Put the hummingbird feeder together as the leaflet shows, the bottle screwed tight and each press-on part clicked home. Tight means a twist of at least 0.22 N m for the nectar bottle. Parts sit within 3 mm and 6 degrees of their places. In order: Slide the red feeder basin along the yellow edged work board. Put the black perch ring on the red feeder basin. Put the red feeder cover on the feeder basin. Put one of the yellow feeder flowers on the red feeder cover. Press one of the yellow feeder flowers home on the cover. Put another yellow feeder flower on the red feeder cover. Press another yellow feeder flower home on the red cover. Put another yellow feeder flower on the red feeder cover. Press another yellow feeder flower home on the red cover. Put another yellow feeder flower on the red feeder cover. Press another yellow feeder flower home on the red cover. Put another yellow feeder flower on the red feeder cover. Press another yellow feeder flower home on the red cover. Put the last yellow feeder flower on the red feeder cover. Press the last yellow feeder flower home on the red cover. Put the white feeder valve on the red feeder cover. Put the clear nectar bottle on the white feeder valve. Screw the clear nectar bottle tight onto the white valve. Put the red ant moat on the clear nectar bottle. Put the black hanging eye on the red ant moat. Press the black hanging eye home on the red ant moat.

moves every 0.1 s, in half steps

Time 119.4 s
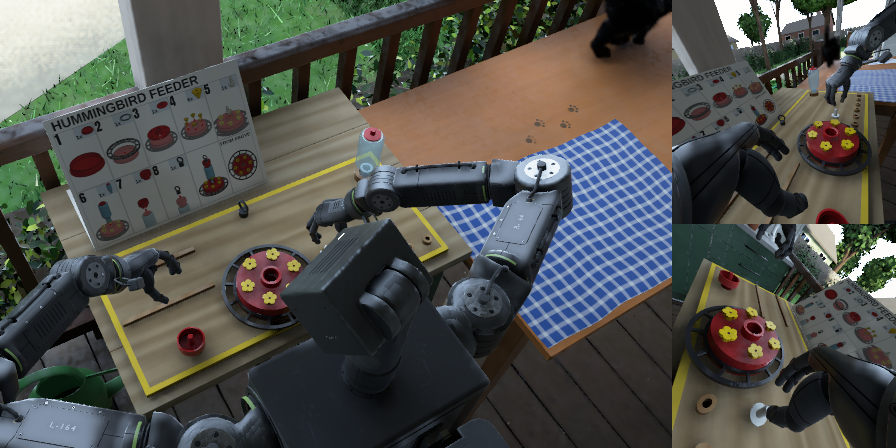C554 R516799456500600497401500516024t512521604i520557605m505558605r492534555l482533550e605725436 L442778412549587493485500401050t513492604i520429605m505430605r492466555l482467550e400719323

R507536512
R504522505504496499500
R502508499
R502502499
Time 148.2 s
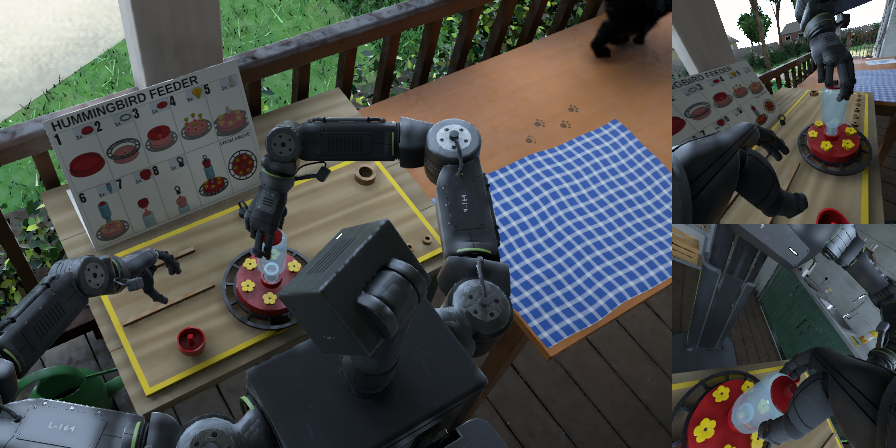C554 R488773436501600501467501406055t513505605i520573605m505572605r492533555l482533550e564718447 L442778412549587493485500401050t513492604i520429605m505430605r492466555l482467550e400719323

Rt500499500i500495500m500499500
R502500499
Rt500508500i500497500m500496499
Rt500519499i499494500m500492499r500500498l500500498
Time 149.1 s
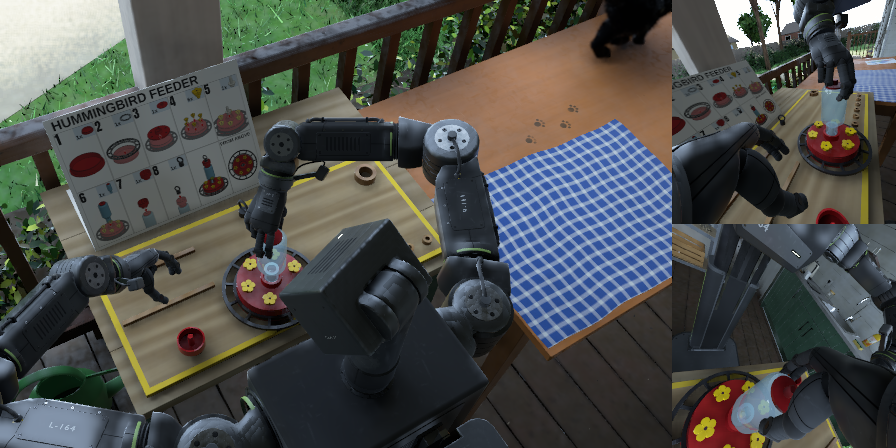C554 R488773436501600500468501405051t514507605i520570605m505570605r492533552l483533547e564718447 L442778412549587493485500401050t513492604i520429605m505430605r492466555l482467550e400719323

R502504499500560500500i499488499r500500498l500500498
R502504499502594499500e566476496
R503504500500620500500m500487498r500500498l500500498
R503504500500636500500e577446486
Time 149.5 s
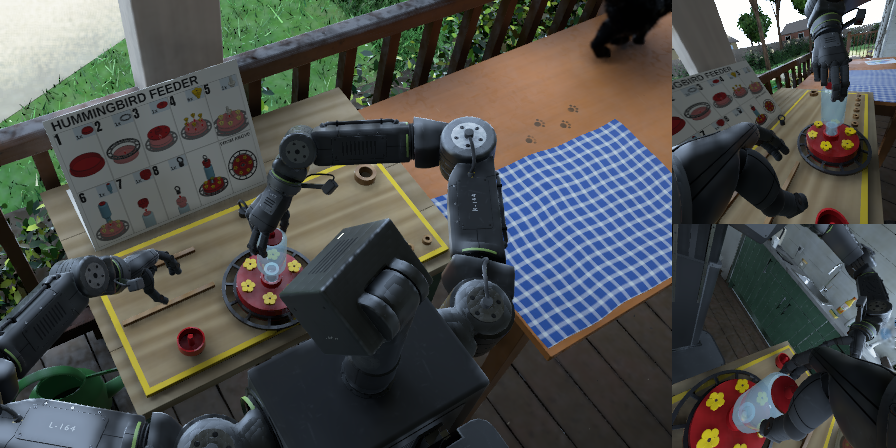C554 R488773436503600501433503426051t512507605i521570605m505570605r492533550l482533545e572715447 L442778412550587493485500401050t513492604i520429605m505430605r492466555l482467550e400719323

R503504500500640503500
R503504500500634503500t502525496i498488499r500501498l500501499e537430483
R504504499498628504500e526462488
R504504499498628504500
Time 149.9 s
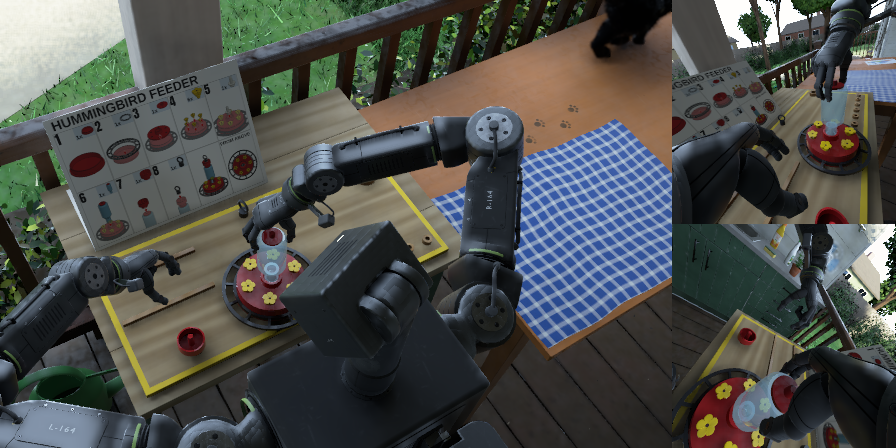C554 R488773436503600500401503488051t513507605i521570605m506570605r492534548l482534544e580705444 L442778412550587493485500401050t513492604i520429605m505430605r492466555l482467550e400719323

R503504500500634503500
R503502500502642503500
R503502500502646503500r500501499l500501499e425506510
R503502500502648503500e396476504
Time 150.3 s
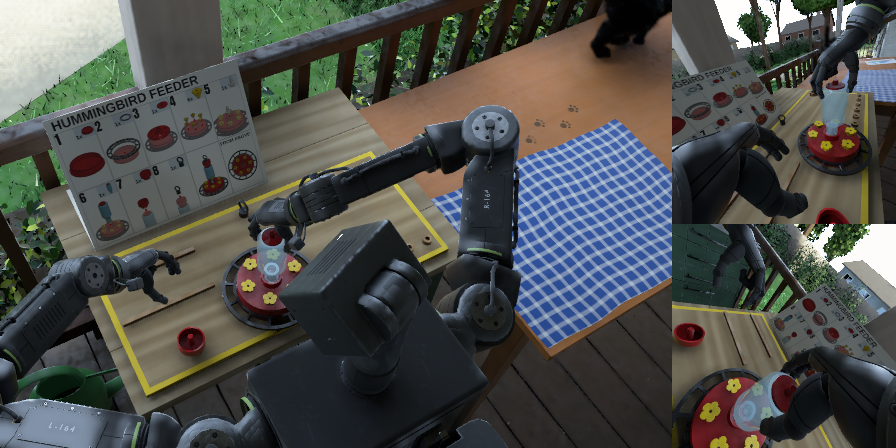C554 R488773436502600497417503556051t513507604i520571605m505571605r492534548l482534543e576706445 L442778412550587493485500401050t513492604i520429605m505430605r492466555l482467550e400719323

R503504500504644502500e365438488
R503502500504628499500e361418473
R503502500504604499500t502524496r499501500e376420462
R503502500504570499500
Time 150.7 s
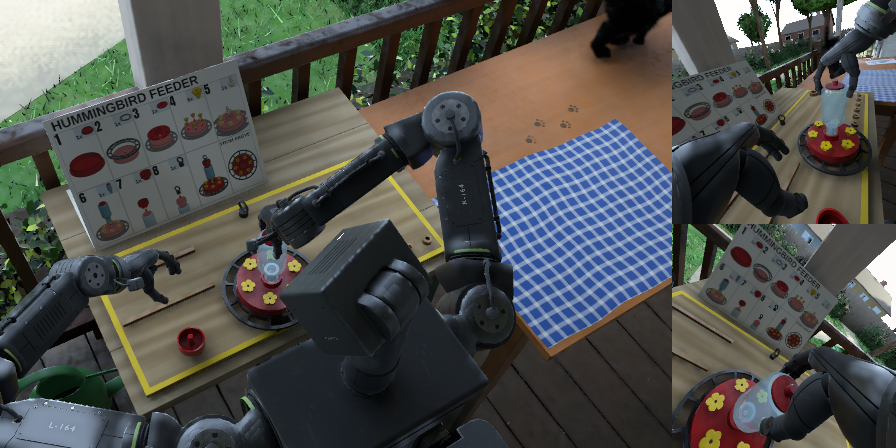C554 R488773436499600497472502596051t513507604i520570605m505571605r492535547l482535543e558696442 L442778412549587493485500401050t513492604i520429605m505430605r492466555l482467550e400719323

hold
R506502501502518499500
hold
hold
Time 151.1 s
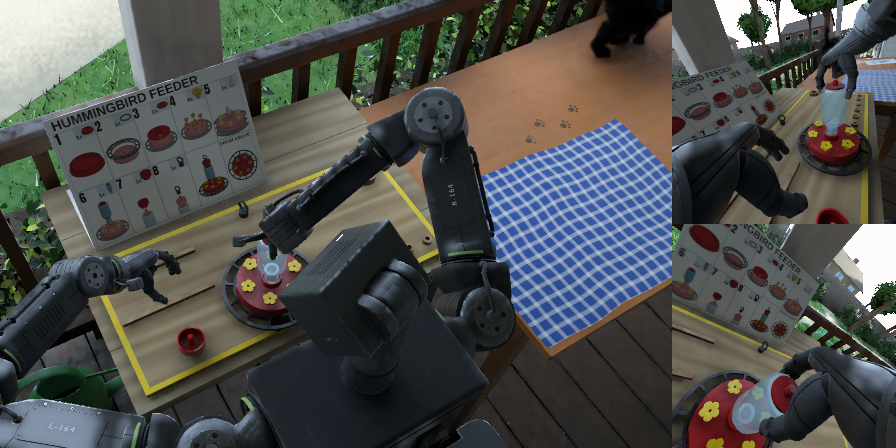C554 R488773436498600499489501599051t513507604i520570605m505570605r491536547l482535543e552693440 L442778412549587493485500401050t513492604i520429605m505430605r492466555l482467550e400719323

hold
R502500499t502521497i499490499m500490498e491490494
R502498499t501508500i499496500m500496500e489484491
Rt500499500i500501500m500501500e489478488
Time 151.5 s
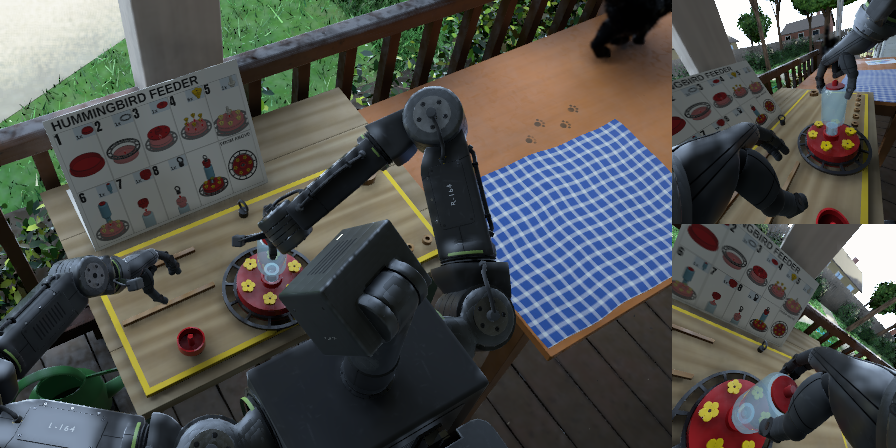C554 R488773436499600499489501599051t513506604i520570605m505570605r491536547l482535543e551691439 L442778412550587493485500401050t513492604i520429605m505430605r492466555l482467550e400719323

Rt500499500m500501500e489478488
Rt500499500i500502500m500502500
R502498499500496500500t500498500i500502500m500502500e492480489
R503498500500478500500t500495500i500505500m500505500r500500501l500500501e511484495
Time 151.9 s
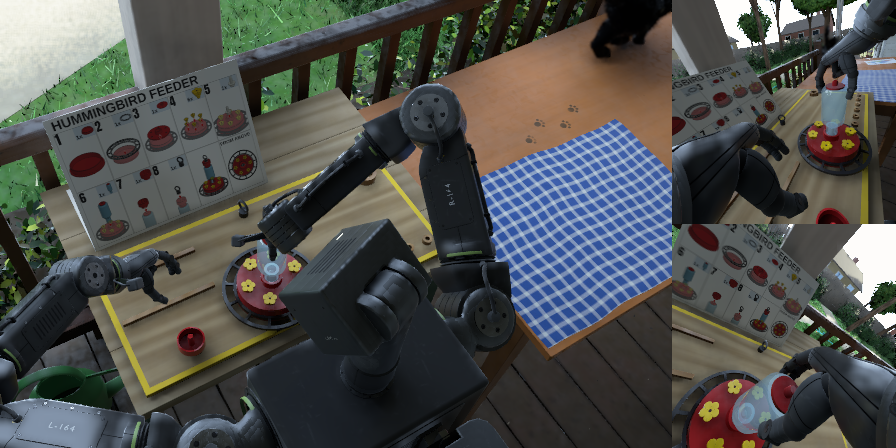C554 R488773436499600498489501599056t513504604i520572605m505573605r491536547l482535543e550688438 L442778412550587493485500401050t513492604i520429605m505430605r492466555l482467550e400719323

R503498500500450500500t500494500i500507500m500507500r500500503l500499503
R502498499500416500500t500496500r500499503l500499502e579522524
R503498498500388500500m500503500r500498506l501498504e616554537
R503498498498370501500t499501500r500499504l501499502e632568535
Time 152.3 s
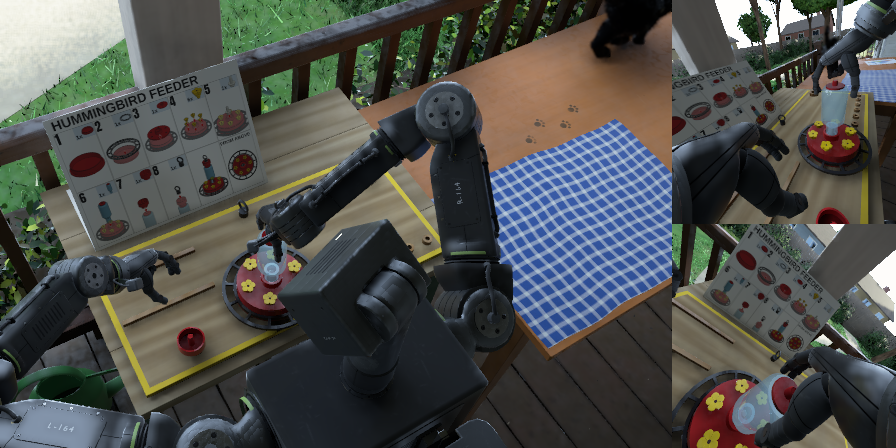C554 R487773436500600498455502589068t513498604i520579605m505579605r491534551l481534545e559689440 L442778412550587493485500401050t513492604i520429605m505430605r492466555l482467550e400719323

R506500501500360503500e629568524
R504500499500362503500r500500502l500500501e607556514
R503498500501366504500l500500501e572534504
R500496500501372504500r500500502e545530504
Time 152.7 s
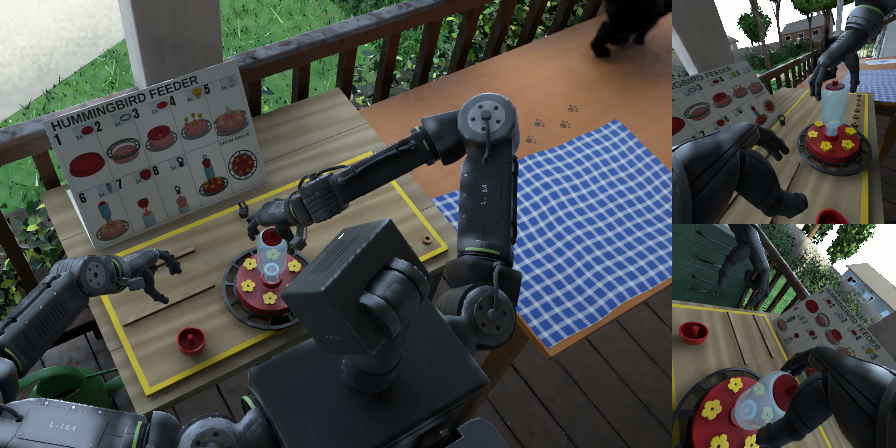C554 R488774436504600497407504537067t512499604i520579605m505579605r491534554l482533548e576698443 L442778412549587493485500401050t513492604i520429605m505430605r492466555l482467550e400719323

R497494502500378507500l500500501e533560511
R497494502498380507500l500500501
R498496501496372505500l500500501
R500496497496364505500l501500501
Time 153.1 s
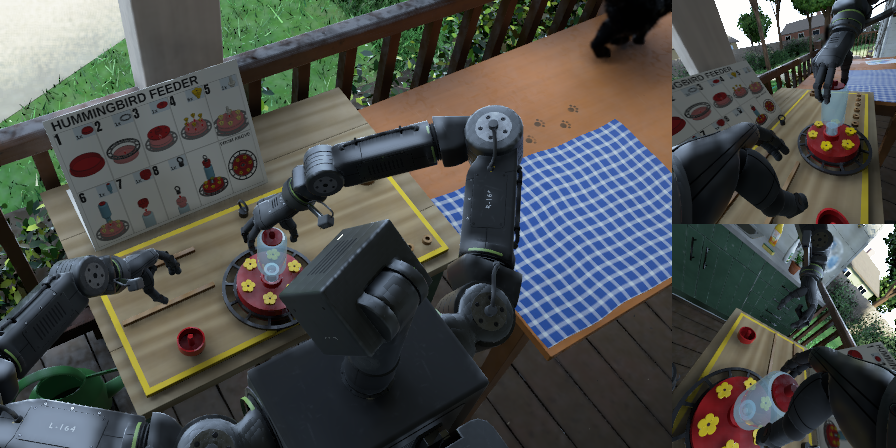C554 R488774436504600500404504474067t512499604i520579605m505579605r491534555l482533549e579707445 L442778412549587493485500401050t513492604i520429605m505430605r492466555l482467550e400719323

R501496494496358505500
R500496493495360506500t500505500i500496500m500496500l501500501e415548513
R501496494495378504500t500506500i500495500m500495500l500500501
R501496494497406502500i500495500m500495500
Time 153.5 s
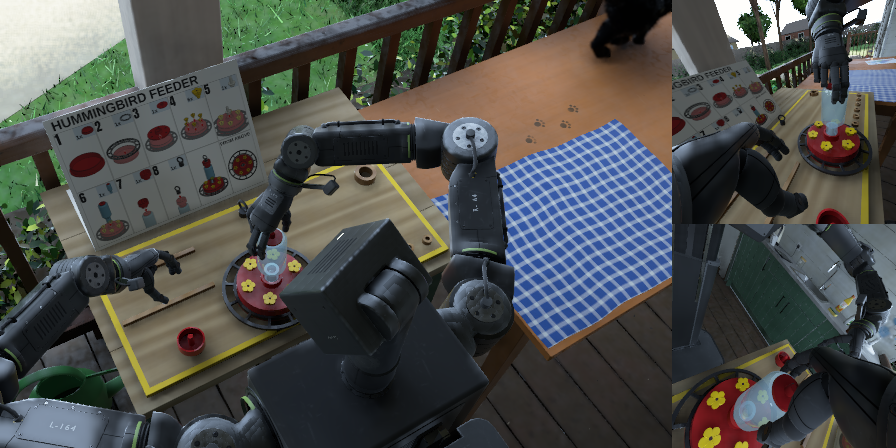C554 R488774436502600501445502417061t512503604i520576605m505576605r491534555l482533550e570716447 L442778412549587493485500401050t513492604i520429605m505430605r492466555l482467550e400719323

R501496494498440501500t500505500i500494500m500495500
R502498496t500505500i500494500m500495500
Rt500501500i500495500m500495500
Ri500499500m500495500
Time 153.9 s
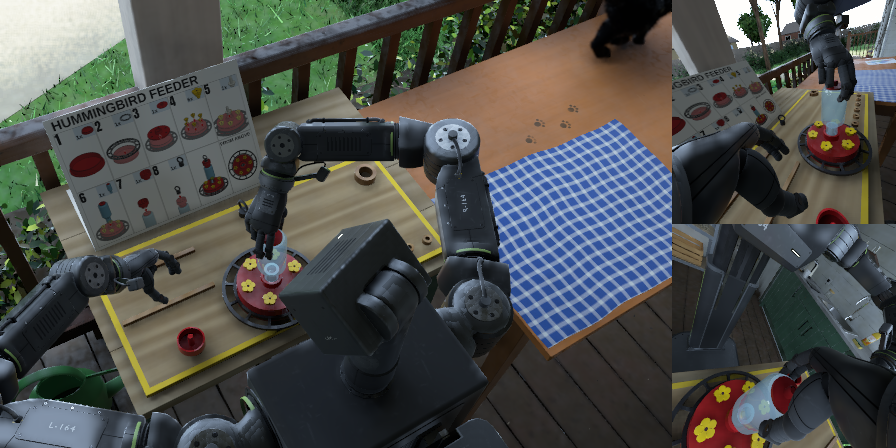C554 R488773436501600500467501405054t513505604i520571605m505572605r491534555l482533550e564718447 L442778412549587493485500401050t513492604i520429605m505430605r492466555l482467550e400719323

Rt500508500i499497500m500497500
Rt500519499i499493500m500494499r500500498l500500498
Rt501528496i499488499m500490498l501500498
Ri499488499m500489497r500500497
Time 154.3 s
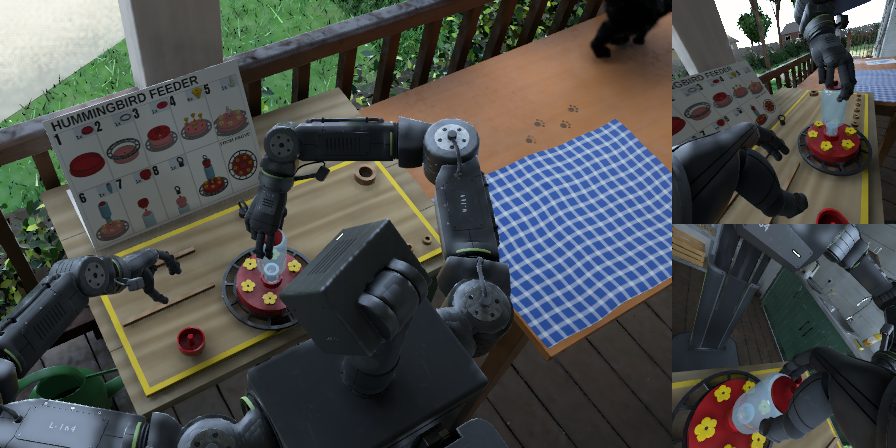C554 R488773436502600501468501405051t513507604i520570605m505571605r491534554l482533548e564718447 L442778412549587493485500401050t513492604i520429605m505430605r492466555l482467550e400719323

Rt501526496i499487499m500487498l501501498
Rr500500498
Rr500500498l500500498
Rm500488497r500500498l500500498
R502500499500516500500
R502504499500540500500r500500498l500500498e527492500
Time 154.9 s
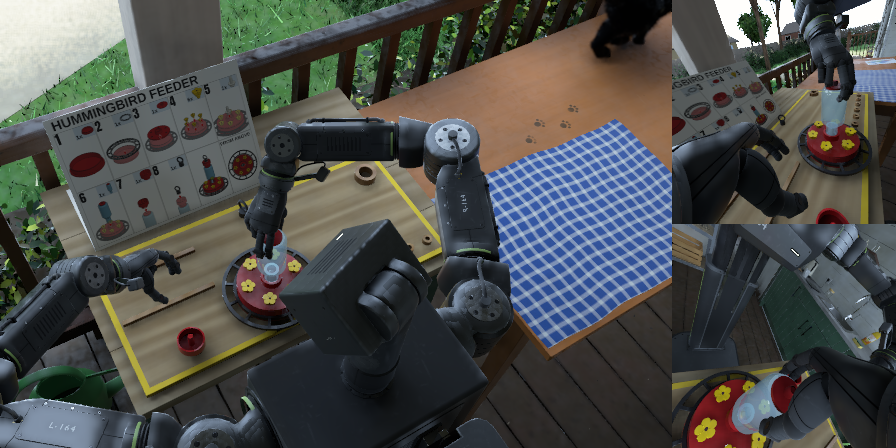C554 R488773436502600501465501406051t513507605i520570605m505570605r492534551l482534545e564718447 L442778412549587493485500401050t513492604i520429605m505430605r492466555l482467550e400719323

R502504499500574500500
R502504499500606500500
R502504499500628500500r500501498l500501499e582462490
R501504502500638500500
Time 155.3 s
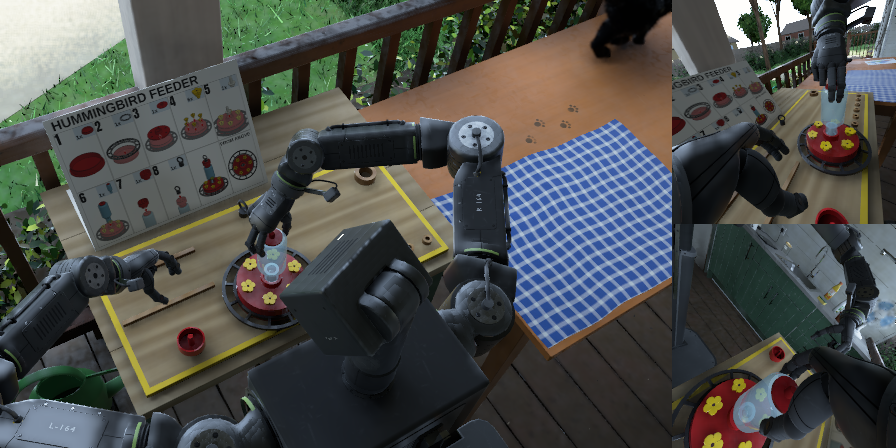C554 R488774436503600501422503438051t513507605i521570605m506571605r492534549l482534544e573714447 L442778412549587493485500401050t513492604i520429605m505430605r492466555l482467550e400719323

R501504502500638503500e543420481
R502504499500632503500e524424482
R503504498498628504500e517462490
R503504498500630503500
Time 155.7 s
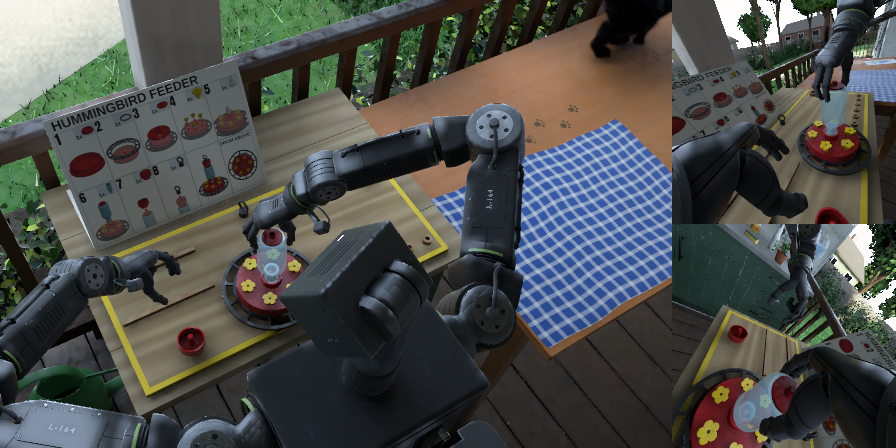C554 R488774436503600499400503495050t513507605i521570605m506571605r492535548l482535544e579704444 L442778412550587493485500401050t513492604i520429605m505430605r492466555l482467550e400719323

R502504499501636504500
R501502502502644503500
R501502502504646505500e414502508
R500502500502648503500e379462497
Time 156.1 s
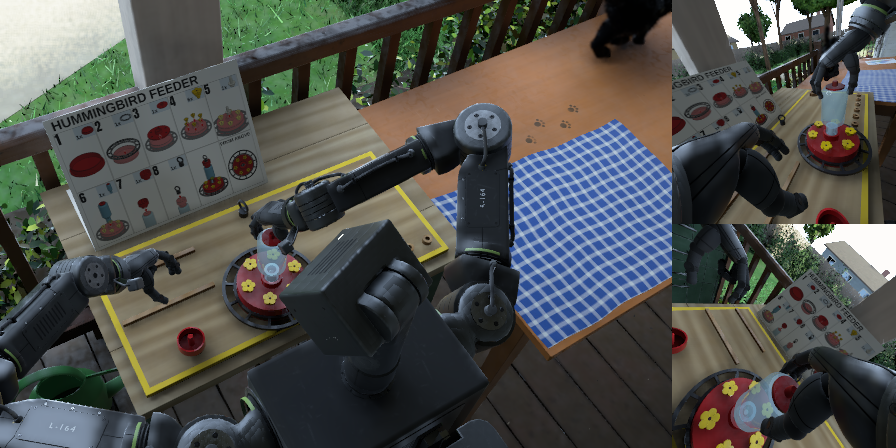C554 R488774436501600496428503569051t512508605i521570605m506571605r492535548l482535544e575705445 L442778412549587493485500401050t513492604i520429605m505430605r492466555l482467550e400719323

R502502499504638502500e360426478
R503502500504620499500e364416466
R503502500506592498500e388428463
R504502499503558498500
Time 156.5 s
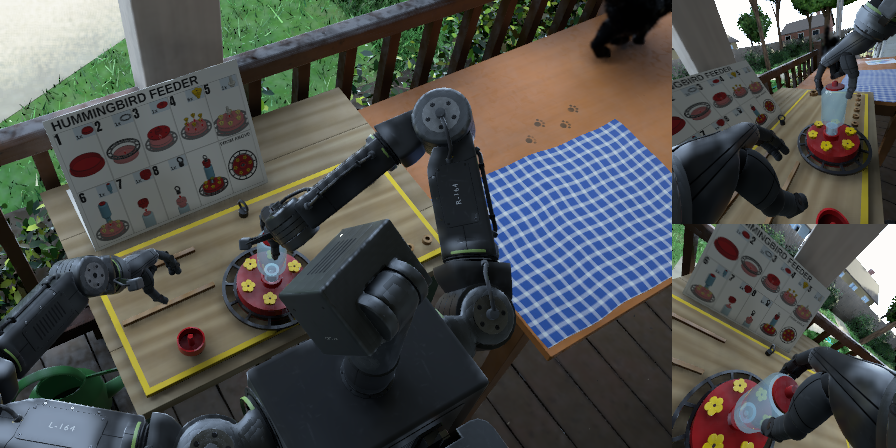C554 R488774436498600498481502598050t511508604i521570605m506571605r492535548l482535544e556694442 L442778412550587493485500401050t513492604i520429605m505430605r492466555l482467550e400719323

R504502499503530498500t504525496i498486498m499487498r500501499l500501499
hold
hold
hold
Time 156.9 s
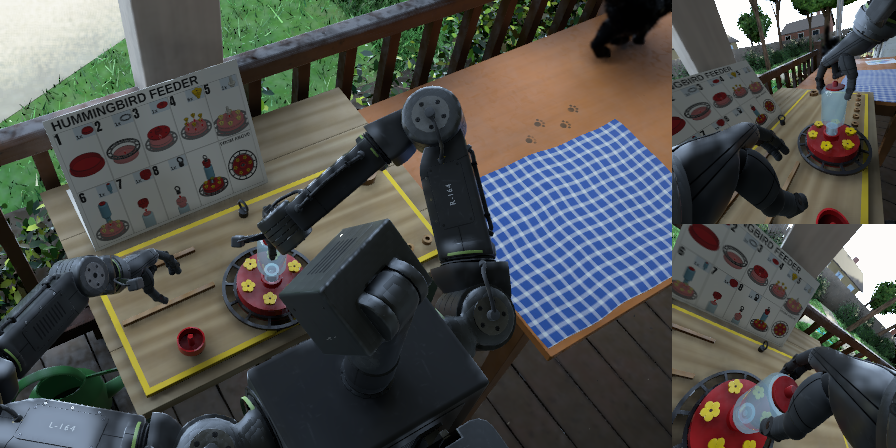C554 R488774436499600498489501599050t513507605i520570605m505571605r492536547l481536543e551692440 L442778412549587493485500401050t513492604i520429605m505430605r492466555l482467550e400719323

hold
R503500500t501516498i499492499m500492499e495494496
R503498500t500503500i500499500m500499500e494484492
Rt500499500i500501500m500501500e492480489
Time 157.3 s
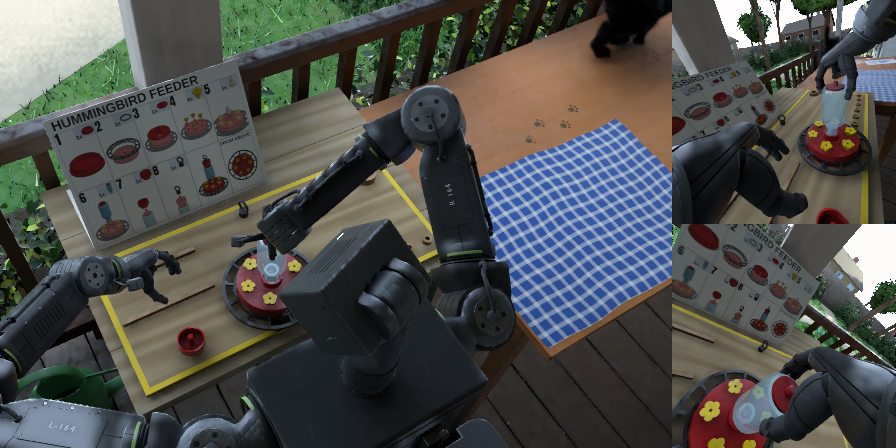C554 R488774436499600498489502599052t513506604i520571605m505572605r492536547l481536543e551691439 L442778412550587493485500401050t513492604i520429605m505430605r492466555l482467550e400719323

Rt500499500i500501500m500502500e491478487
Rt500499500i500502500m500502500e488478487
R503498500500496500500t500498500i500503500m500502500
R503498500500476500500t500493500i500507500m500507500r500500501l500499502e512484496
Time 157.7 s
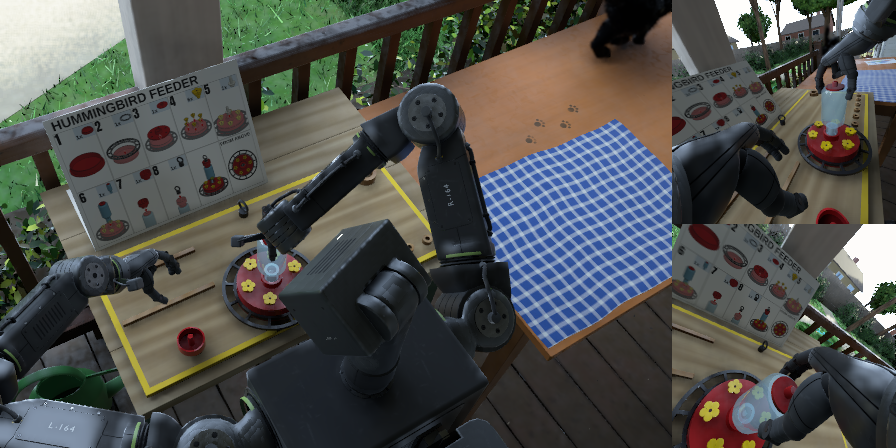C554 R488774436499600498488502599057t513504604i520574605m505574605r492536547l481536543e549687437 L442778412550587493485500401050t513492604i520429605m505430605r492466555l482467550e400719323

R503498500500450500500t500493500m500505500r500499503l500499503
R503500498498416501500t500496500r500497504l500499503e579520524
R503498498498388501500r500499505l501498505e620558539
R503500498498370501500t500501500e638576540
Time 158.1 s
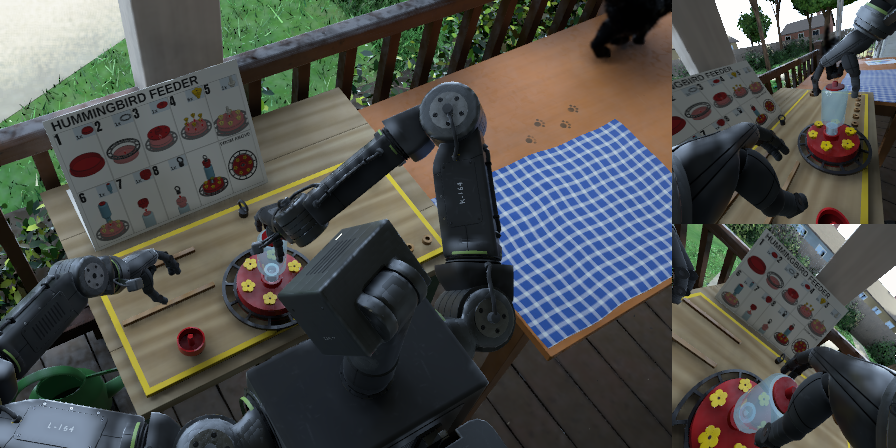C554 R487774436501600497447503585068t513498604i520579605m505578605r492534552l482533547e558689440 L442778412550587493485500401050t513492604i520429605m505430605r492466555l482467550e400719323

R506498501501362502500m501501500r500500502l500500502e632572528
R506498501500362503500r500500502l500500501e604554513
R504498499501366504500l500500501
R500498500499372506500r500500502e541522502
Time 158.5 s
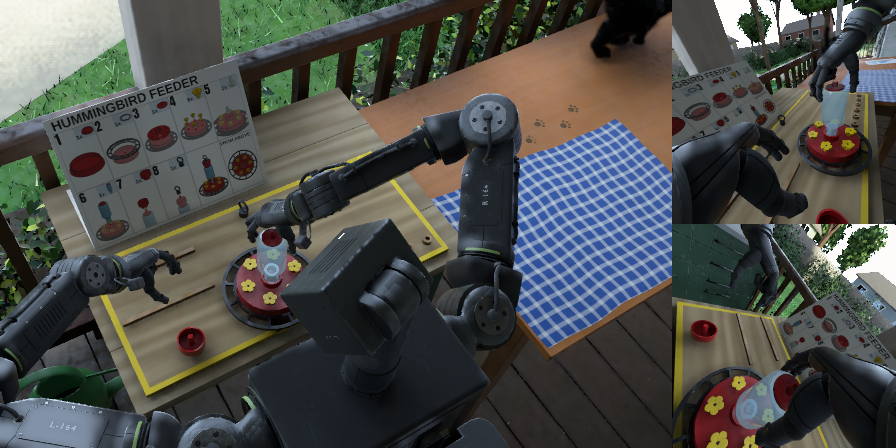C554 R489774436504600498404505529067t513499604i520579605m506579605r492534554l482533549e575697443 L442778412549587493485500401050t513492604i520429605m505430605r492466555l482467550e400719323

R497494502500380507500e530554510
R495494504499384508500
R498494501498376507500
R502496499496368505500
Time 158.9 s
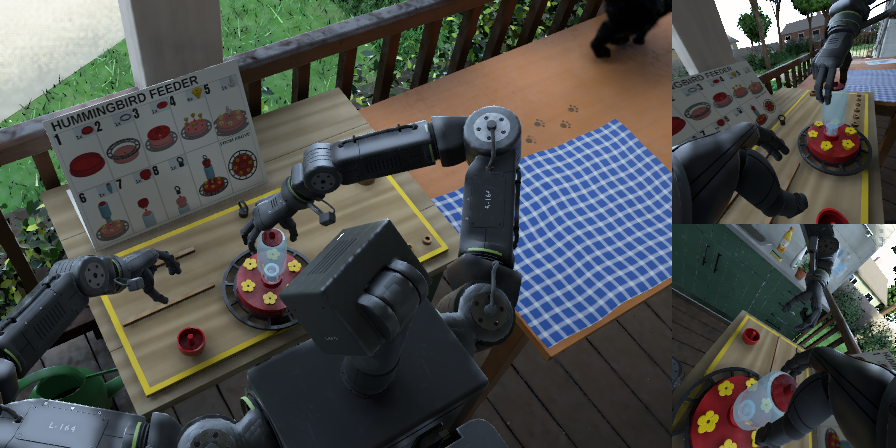C554 R488774437504600500406504467067t513499604i520579605m506579605r492534555l482533550e579706445 L442778412549587493485500401050t513492604i520429605m505430605r492466555l482467550e400719323

R501496494495358504500
R500496493495360504500t500504500i500495500m500496500e418552513
R500496493495376504500t500505500i500494500m500495500
R501496494495402504500t500505500i500494500m500495500
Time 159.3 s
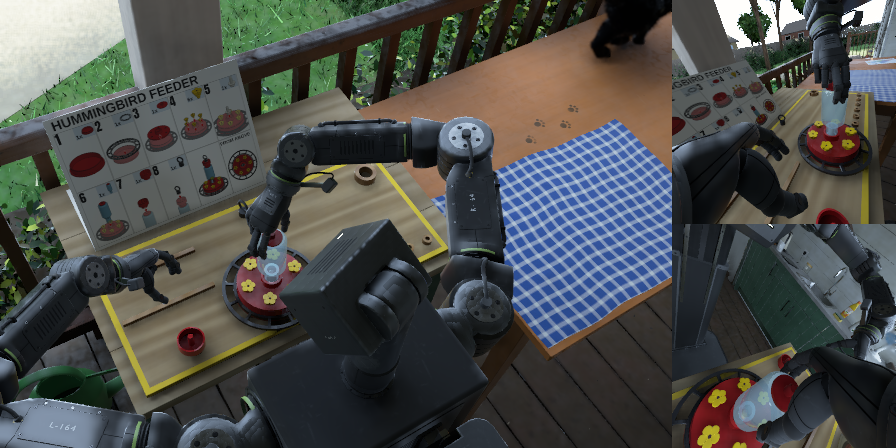C554 R488774436502600501449502414060t513503604i520574605m506576605r492534555l482533550e570716447 L442778412549587493485500401050t513492604i520429605m505430605r492466555l482467550e400719323

R501496494497438502500t500505500i500494500m500495500
R502498496498466501500t500505500i500494500m500495500
Rt499505500i500494500m500495500
Rt499500500i500500501m500495500
